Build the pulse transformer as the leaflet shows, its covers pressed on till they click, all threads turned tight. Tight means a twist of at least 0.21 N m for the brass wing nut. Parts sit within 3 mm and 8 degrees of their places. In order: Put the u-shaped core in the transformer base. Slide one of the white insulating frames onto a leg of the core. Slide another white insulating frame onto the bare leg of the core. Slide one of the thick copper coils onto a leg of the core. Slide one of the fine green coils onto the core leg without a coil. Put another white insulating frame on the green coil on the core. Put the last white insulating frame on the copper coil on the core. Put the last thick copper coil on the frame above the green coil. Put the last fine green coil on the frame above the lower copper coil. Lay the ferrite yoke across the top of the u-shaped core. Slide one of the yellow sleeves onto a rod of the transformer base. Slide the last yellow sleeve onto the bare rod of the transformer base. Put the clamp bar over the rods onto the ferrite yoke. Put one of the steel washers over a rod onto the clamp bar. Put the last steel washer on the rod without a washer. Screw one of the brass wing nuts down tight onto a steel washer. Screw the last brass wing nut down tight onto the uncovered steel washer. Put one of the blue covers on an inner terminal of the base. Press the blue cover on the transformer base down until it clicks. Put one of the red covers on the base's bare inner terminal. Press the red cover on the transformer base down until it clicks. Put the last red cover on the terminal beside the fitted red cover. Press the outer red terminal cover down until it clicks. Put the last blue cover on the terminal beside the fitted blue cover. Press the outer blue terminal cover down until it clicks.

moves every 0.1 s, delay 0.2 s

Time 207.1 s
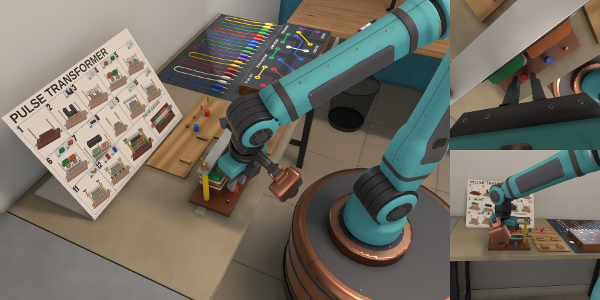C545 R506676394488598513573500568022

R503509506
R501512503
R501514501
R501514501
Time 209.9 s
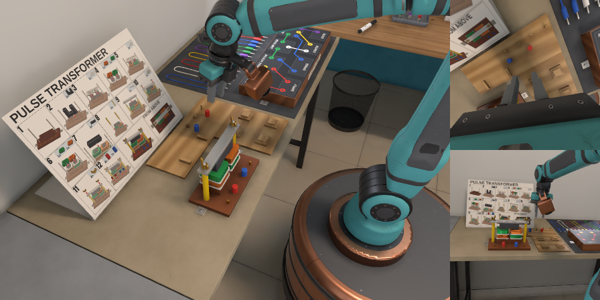C545 R492657457487599511565500576027

R493534516
R497525507
R500515502
hold
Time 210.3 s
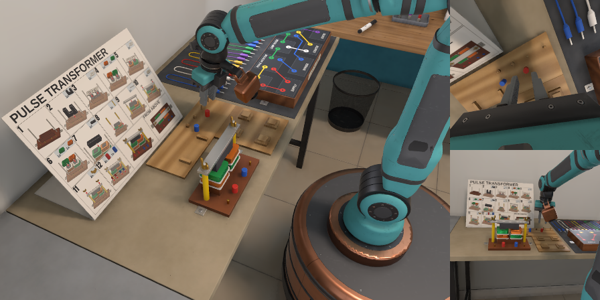C545 R486670468487599510564500577027

hold
hold
hold
hold
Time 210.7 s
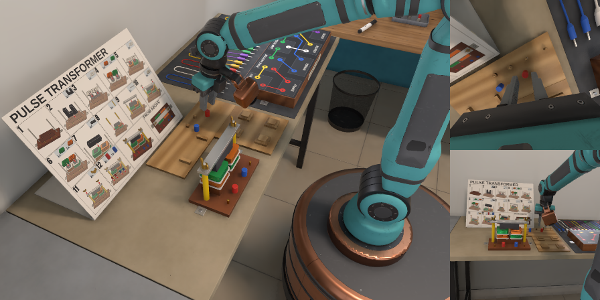C545 R486674469487599511564500577027

R500502500
R500506500
R500512500
R501517499
R501516499
R501513499
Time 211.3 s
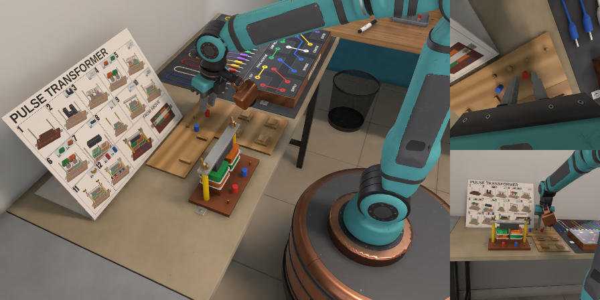C545 R486677469487599511564500577027

R501508500
hold
hold
hold
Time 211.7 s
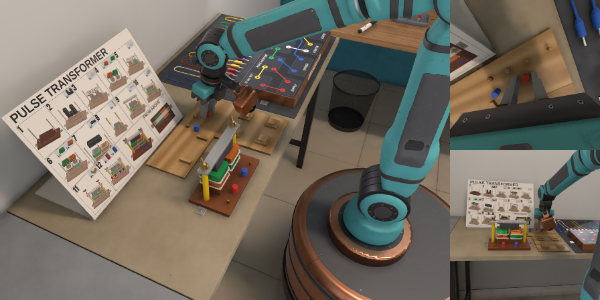C545 R486681469487599511564500577027

hold
R500498499501500500473
hold
hold
hold
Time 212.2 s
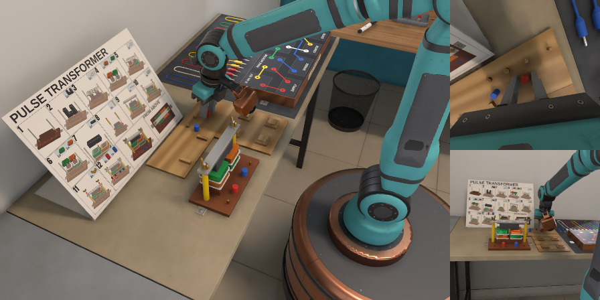C545 R486681469487599511564500577026

R501496499
R502491498
R502483493
R503475484
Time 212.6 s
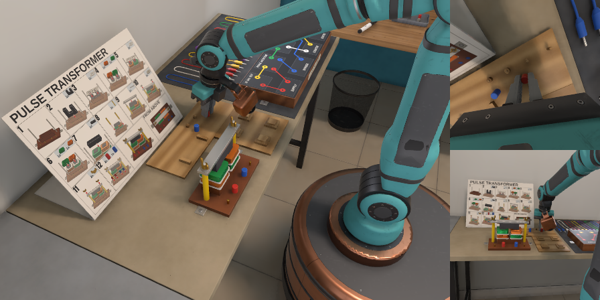C545 R486681468487598511564500577014

R505468472
R507464459
R508462450
R508463443
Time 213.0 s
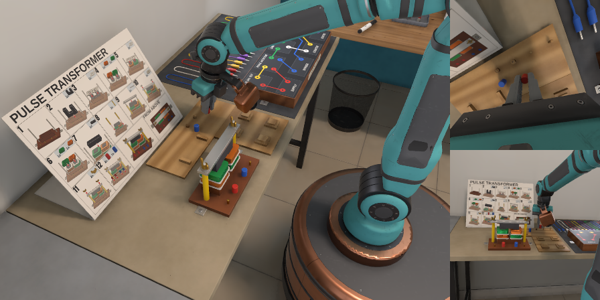C545 R487673463487598512564499577014

R509464441
R509465439
R509465439
R509465439
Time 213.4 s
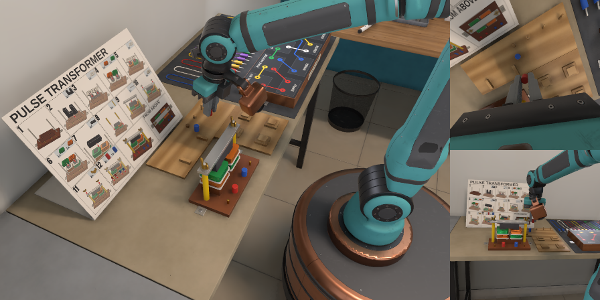C545 R490660442487598512564499577014

R510467438
R511472438
R512480436
R513489435
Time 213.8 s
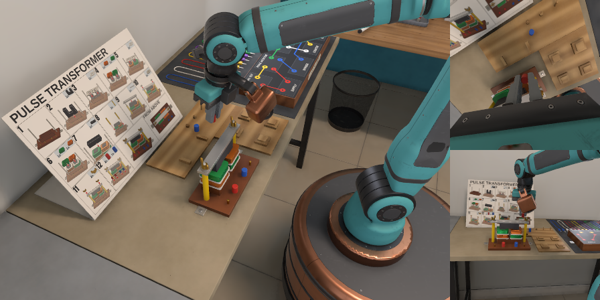C545 R492650425487598512564499577014

R514496434
R516503433
R515511438
R513520446
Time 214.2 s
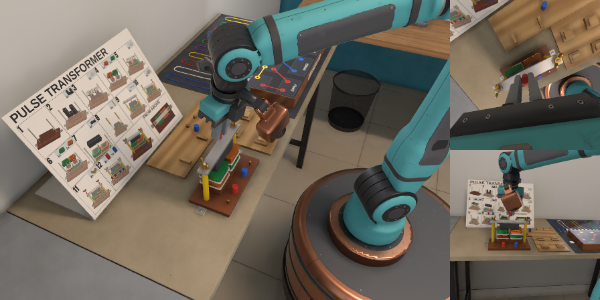C545 R497646404487598512564499577014

R510533459
R507546473
R504553485
R503555493
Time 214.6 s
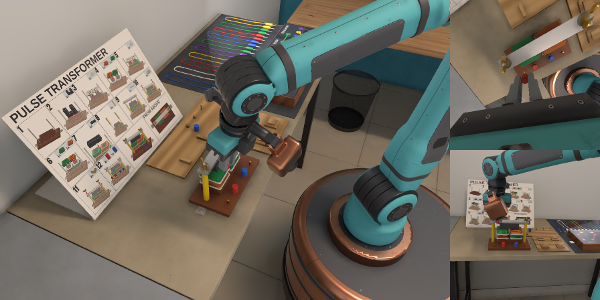C545 R501654387487598512564499577014

R502547497
R502535499
R501522500
hold
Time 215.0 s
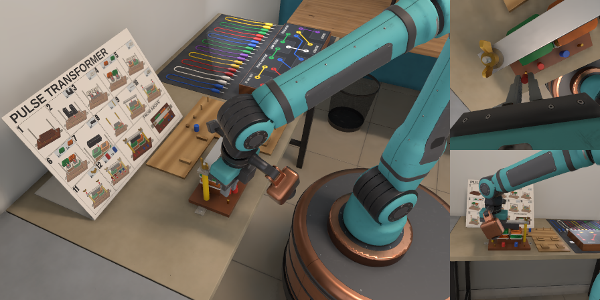C545 R501671384487598512564499577014

hold
hold
hold
R501499501
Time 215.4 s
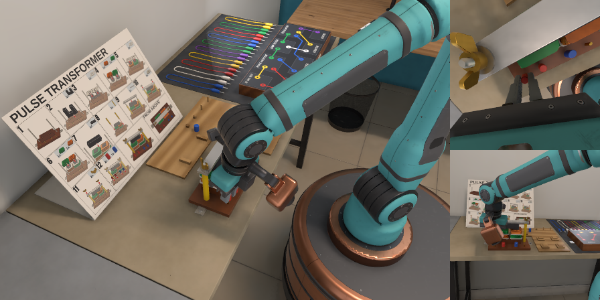C545 R501675384487598512564500577014

R501500501
R501501501
R501503501
R501504501
R501505501
R501505500
R501505500
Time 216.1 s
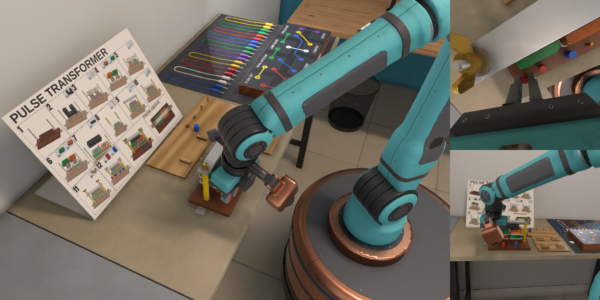C545 R501676384487598512564500577014

R501505500
R501505500
R501504500
hold
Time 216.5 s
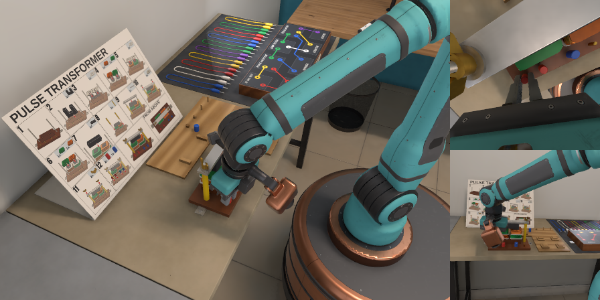C545 R501679384487598512564499577014

R501501501
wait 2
R501500500500500500510
R501498500500500500508
R501491500
